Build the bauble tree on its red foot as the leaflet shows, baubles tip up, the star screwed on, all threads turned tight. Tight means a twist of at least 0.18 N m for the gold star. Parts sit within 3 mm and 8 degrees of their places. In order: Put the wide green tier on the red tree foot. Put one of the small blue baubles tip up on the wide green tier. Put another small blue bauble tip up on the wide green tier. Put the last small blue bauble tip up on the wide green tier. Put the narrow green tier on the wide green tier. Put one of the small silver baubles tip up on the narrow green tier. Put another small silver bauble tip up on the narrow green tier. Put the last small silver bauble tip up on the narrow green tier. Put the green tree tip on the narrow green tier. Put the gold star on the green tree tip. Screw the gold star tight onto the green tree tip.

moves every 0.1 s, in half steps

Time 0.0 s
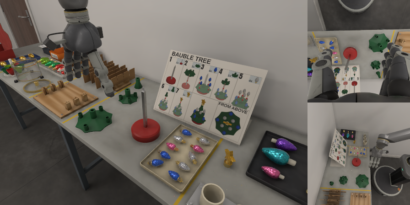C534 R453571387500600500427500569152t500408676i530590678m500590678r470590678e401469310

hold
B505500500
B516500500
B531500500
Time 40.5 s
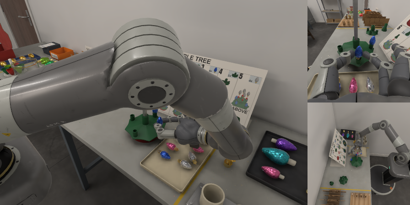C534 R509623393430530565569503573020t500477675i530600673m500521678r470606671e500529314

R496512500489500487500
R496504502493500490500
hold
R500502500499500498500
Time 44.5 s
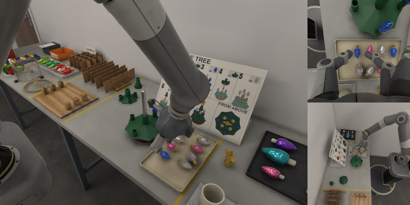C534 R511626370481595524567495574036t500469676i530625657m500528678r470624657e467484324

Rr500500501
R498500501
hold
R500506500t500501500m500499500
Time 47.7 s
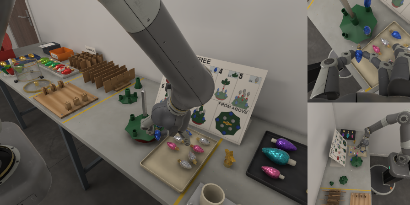C534 R505614374471586541595529506020t500478676i530602673m500521678r470606671e462481323

R479474512499564543500r500497502
R479478512497562544500
R479482512494558547500
R478484515493556550500
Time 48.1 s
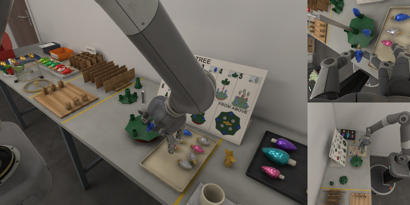C534 R500609377465577553572559463020t500478676i530600673m500521678r470603673e462480324

R479486512491556551500
R479490512492554553500
R479494512491552555500
R480496514490548558500
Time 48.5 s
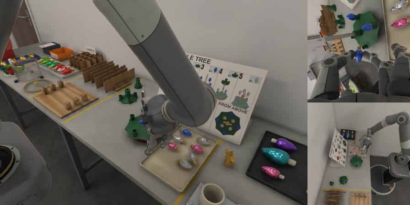C534 R495606380459565564522575437020t500478676i530600673m500521678r470603673e464482325

R478498515489546559500
R477504513487544560500
R479506512486542562500
R479510512486540562500e531528505
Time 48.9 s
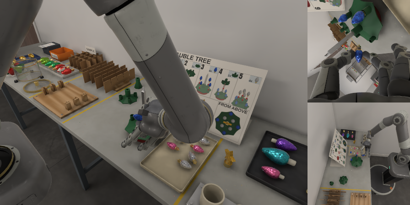C534 R490607383454552572465564432020t500478676i530600673m500521678r470603673e469486327

R480514514484536563500
R481518511483534566500
R482524513483532566500
R483532511485528565500
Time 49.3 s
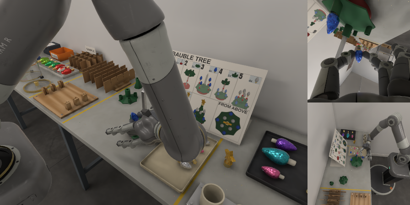C534 R486610386451540578428532439020t500478676i530600673m500521678r470603673e477494330

R486536507486522558500
R492540506489514541500
R495534503494508525500
R496518500498504510500
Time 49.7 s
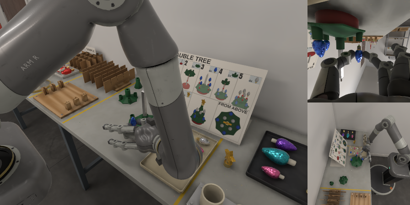C534 R484618388449529581415499447020t500478676i530600673m500521678r470603673e486505333

R500504500
hold
R500500500
hold
R502500499
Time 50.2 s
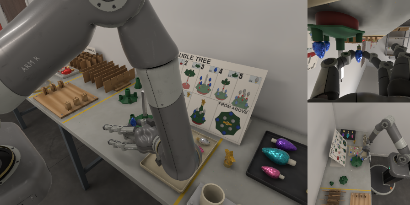C534 R484619388450529581415499447020t500478676i530600673m500521678r470603673e486505333

R504502498498500501500
R504508498
R502514499m500491497r500501499
R500520500
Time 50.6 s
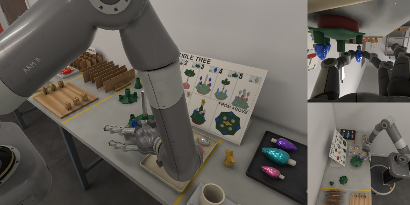C534 R485621387449530581415498447020t500478676i530600673m500521678r470603673e487507333

R501520502496500502500
R502516504490500507500r500498501
R502510504486500509500
R501504502492500506500
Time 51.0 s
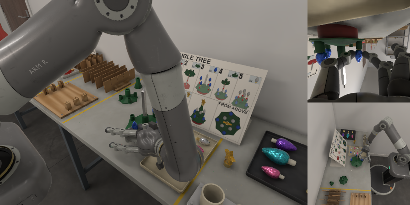C534 R485624388448531580415493448019t500478676i530600673m500520678r470602673e488509336

hold
R500502500
hold
Rt500502499m500495498r500499500
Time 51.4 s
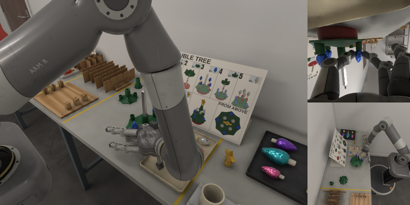C534 R485624388448532579415490448019t500478676i530600673m500520678r470601673e488509337

R500500500t500501500m500499500r500499500
Rt500499500m500501500r500501500
Rt500497500m500502500
Rt500496500m500503500
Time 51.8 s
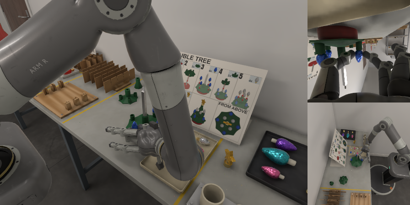C534 R485624388448532579415490448022t500477676i530600673m500522678r470602673e488509337

Rt500493500i500505498m500506500r500504498
Rt500494500i500513493m500506500r500512492
Ri500515490r500513491
Ri500516489r500513491
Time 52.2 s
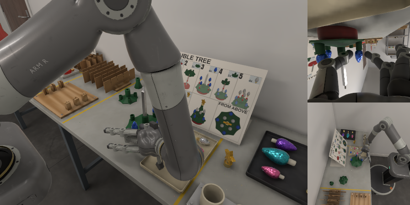C534 R485624388448532579415490448033t500471676i530608669m500528678r470609669e488509337

Ri500512491r500512491
Rt500499500i500508494r500508493
Ri500504496r500505496
R503492496r500504497
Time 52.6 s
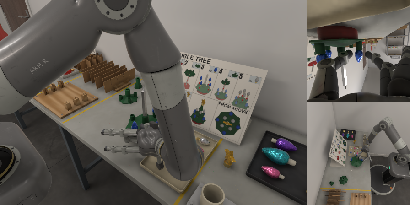C534 R485624388448532579415490448036t500470676i530623658m500529678r470621660e488509337

R510476484
R522454476496498495500r500502498
R543430479488496484500r500501499
R564422494477490471500i500501500
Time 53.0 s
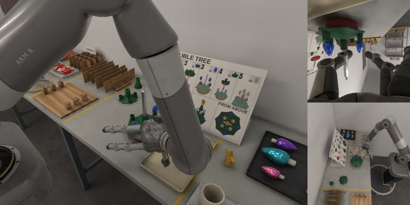C534 R491615384449539577415493447036t500469676i530624657m500529678r470625657e481500335

R583430511468484462500
R597450526464480457500
R602476537460476455500
R601504544459474456500e480506559
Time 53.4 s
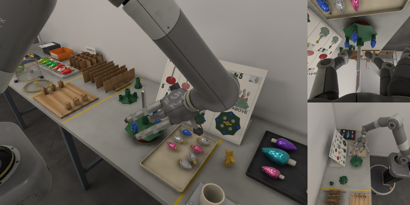C534 R511604387456571555424503436036t500469676i530625657m500529678r470625657e468489344

R597532549458472460500
R587556547460472464500
R573578540465476468500
R550584529473480475500
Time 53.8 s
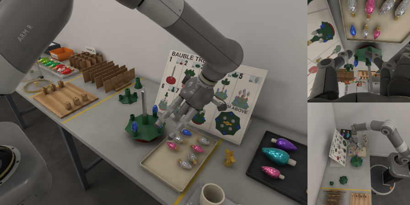C534 R530616396470593523439500421036t500469676i530625657m500529678r470625657e469499360

R528574516483488484500
R510554506491496491500
R501528502
hold
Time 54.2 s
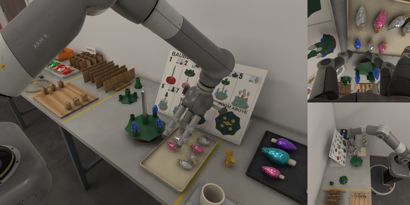C534 R534627398476596513444497417036t500469676i530625657m500529678r470625657e471507366

hold
hold
R499516498t500501500m500498499
R499532498t500504499i500498502m500493498r500497503
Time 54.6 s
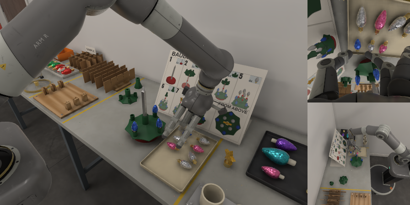C534 R534628398476596513443497418036t500469676i530625657m500529678r470625657e471507367

R500538500t500503500i500500499m500497500r500501500
R500534500i500499500m500497500r500499501
R500526500i500501498m500501501r500501499
R500516500i500503497
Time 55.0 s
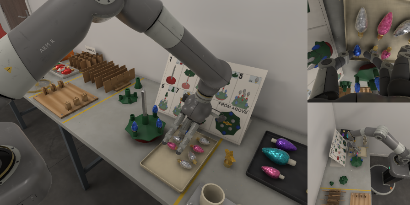C534 R534636398476596513443497418029t500473676i530619662m500524678r470623659e474511368

Ri500503497
hold
Ri500503497
Ri500503497
Ri500503497
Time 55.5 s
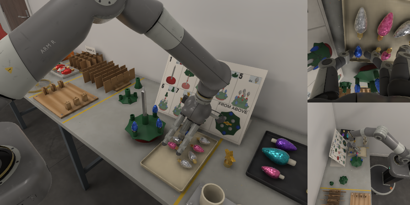C534 R534637398476596513443497418029t500473676i530616664m500525678r470623658e474511368

Rt500503500i500508493m500496500
Rt500504500m500495500
Rt500504500m500495500
Rt500501500m500498499
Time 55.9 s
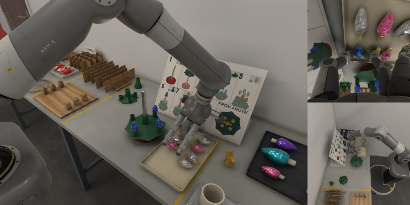C534 R534637398476596513443497418022t500476676i530622660m500521678r470623658e474511368

Rt500503499i500502498m500494498r500499500
Rt500504498i500497503m500493497r500495504
R500496500t500504499i500495504m500494498r500494505
R500478500i500495504r500496503
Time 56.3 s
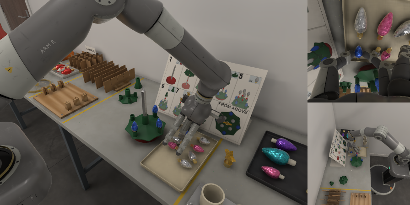C534 R534636398476596513443497418021t500476675i530617663m500520678r470615666e474511368

R498452501i500495504r500498501
R493422503492502497500i500494504r500499500
R487398506484506494500t500504499i500496503m500494499r500501499
R477382511479508493500i500497502m500494498r500503498
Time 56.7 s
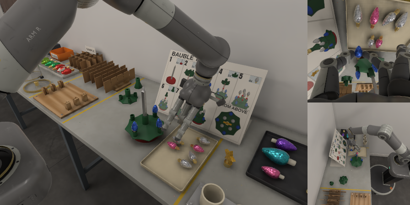C534 R532617399479598507441493420021t500476676i530612667m500520678r470608670e466503368

R470376512476508492500i500496503m500493498
R465376515471510490500t500505499i500497502r500503498
R460378517467512487500e427460511
R451382522464512486500
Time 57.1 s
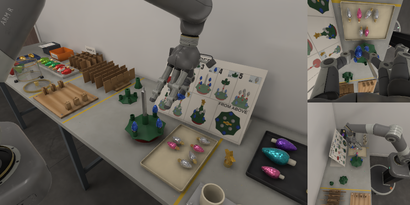C534 R523590402488599487433483428020t500477676i530608670m500520678r470610669e449491370

R444388523463512483500
R438398528456514479500i500499501
R426412531449518473500
R417444536446520466500i500499500
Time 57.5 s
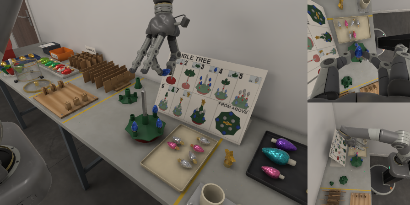C534 R509569407503590457421475444020t500477676i530608670m500520678r470610669e432489376

R411478536444518463500i500502498
R411522536444516463500
R416560534446516462500
R425592529451512464500
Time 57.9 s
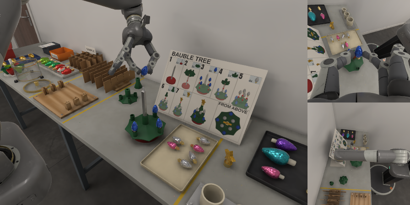C534 R491576413518564425409482463020t500477676i530605672m500520678r470610669e416502393

R436610524459508466500
R446618517466506472500
R456622515472506474500
R466620512476504478500e489620541
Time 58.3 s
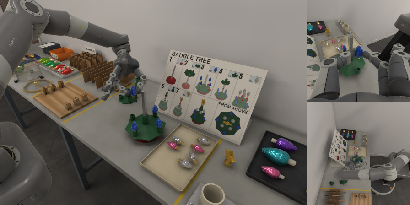C534 R480598417525541412405493470020t500477676i530605672m500520678r470610669e406529408

R475612508481502485500
R487586502490500489500
R496560500495500494500e498560510
R498530501e495534504
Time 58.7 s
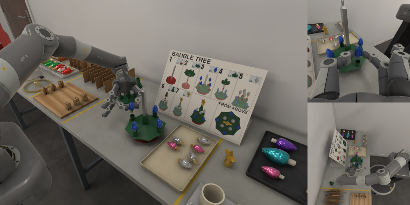C534 R477618418528528408404500471020t500477676i530605672m500520678r470610669e406549413

hold
hold
hold
hold
hold
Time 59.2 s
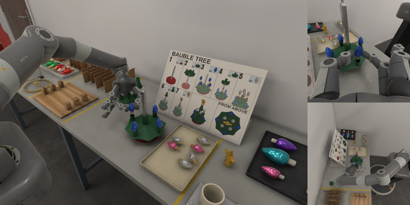C534 R477619418527529408404499471020t500477676i530605672m500520678r470610669e405550413

R500506500498500501500
R500514500e500524504
R500522500498500501500e495530503
R500524500499500503500e496526500
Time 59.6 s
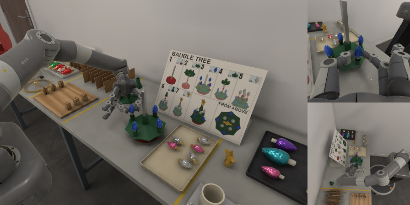C534 R477621418527528408404498471020t500477676i530605672m500520678r470610669e405554413

R502518499506500508500e494510501
R504512498511500514500e491494500
Re493492499
hold
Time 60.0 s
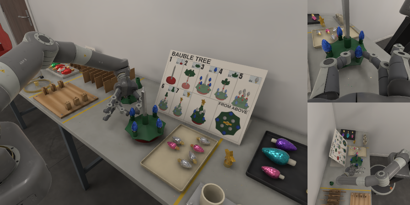C534 R477624418525534409405493471020t500477676i530605672m500520678r470610669e404555413

R500500500501500502500
hold
Rt500504499i500505497m500495499
Rt500501500i500502499m500498500e493506499
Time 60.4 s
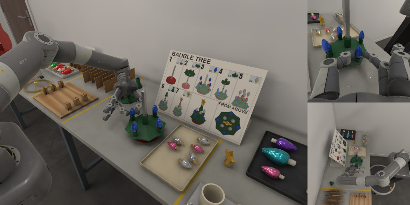C534 R477624418525535410405492471020t500477676i530605672m500520678r470610669e404555413

Rt500499500i500499500m500501500
Rt500498500i500498501m500502500
Rt500496500m500503500
Rt500495500m500504500
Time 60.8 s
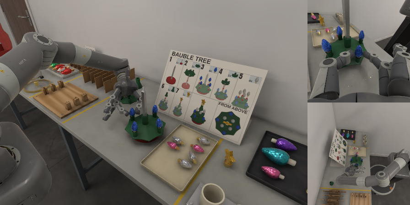C534 R477624418525535410405493471025t500475676i530604672m500523678r470610669e403556413

Rt500491500i500510494m500509500r500507495
Rt500493500i500514490r500510492
Ri500513491r500510492
Ri500511491r500509492
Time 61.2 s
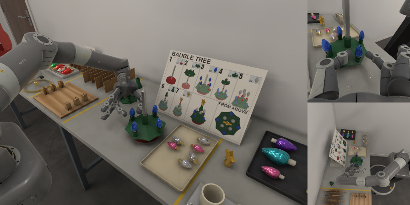C534 R477624418525535410405493471041t500467676i530617664m500531678r470616664e403556413

Ri500507494r500508493
Rr500505496e496510502
R501496502i500505496r500505496e491512500
R496484511i500504496r500504496e492512502
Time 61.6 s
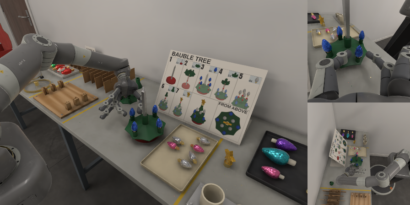C534 R477624418525535410405492471042t500466676i530622659m500531678r470622659e402557413

R492468524501500502500e490506498
R490452543511496510500r500503497
R487442560521494521500r500503497
R484442572533490531500
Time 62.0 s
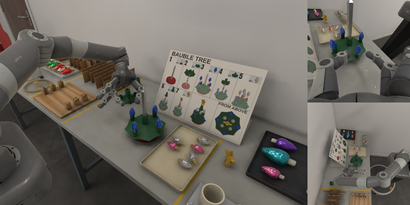C534 R475615427524544413406487468042t500466676i530625657m500532678r470621660e402551413

R486454580542484535500
R485464583545480538500
R486472580548476539500r500503497
R487482579551474537500
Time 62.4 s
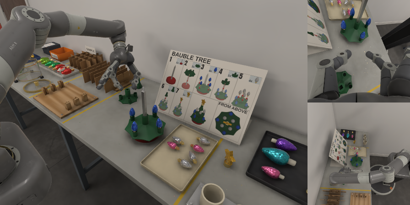C534 R471607446518575436418475448042t500466676i530625657m500532678r470620661e406534409

R486490578554472534500
R487502575555468531500r500503497
R487514571555466527500
R490530562553468523500r500503497
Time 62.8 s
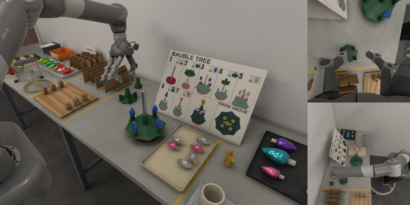C534 R468607463508596474439484422042t500466676i530625657m500532678r470618663e407518403

R491546551549472519500r500503497
R495552531534482510500r500503497
R496546511518492505500
R498528501r500505496
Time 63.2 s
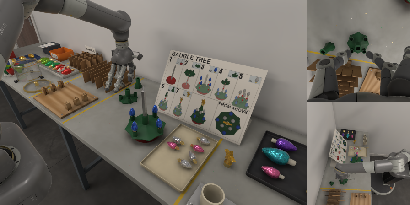C534 R466617471500600499452499412042t500466676i530625657m500532678r470616665e409512400

R501512497
Rr500506495
Rr500505496
R500500500r500505496
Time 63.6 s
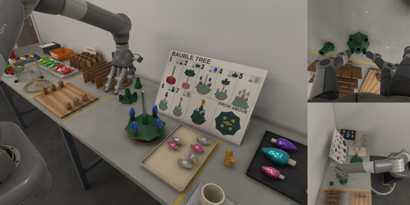C534 R466618471500600500452500412042t500466676i530625657m500532678r470621660e409512400

hold
R500510500t500503499i500499501m500496499r500501499
R500528500t500506499i500494505m500491498r500498502
R502540499t500502499i500499501m500497499r500502498
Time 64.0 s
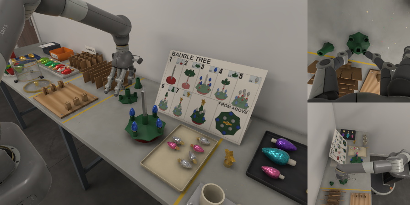C534 R466621471500600500452500412036t500468676i530623658m500528678r470622659e409514401

R502540499t500501500i500501499m500501500
R500532500m500503501
R500520500r500503497
R500510500i500501499
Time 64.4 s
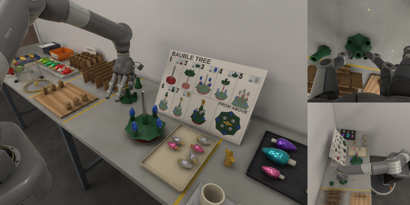C534 R466628471500600500452500412036t500469675i530624657m500528678r470622659e410517403

hold
Rr500504496
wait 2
Rt500508500m500495500r500503498
Rt500510500
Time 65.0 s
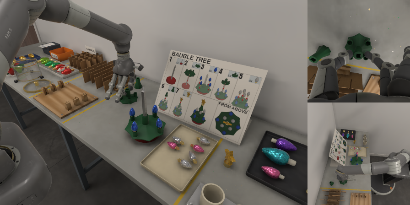C534 R466629471500600500452500412034t500471676i530625657m500528678r470623659e410517403

Rt500504500m500495500
Rt500504500m500495500
Rt500501500i500500501m500496499
Rt500506498i500496504m500491497r500495504
Rt500509497i500493506m500486495r500493506
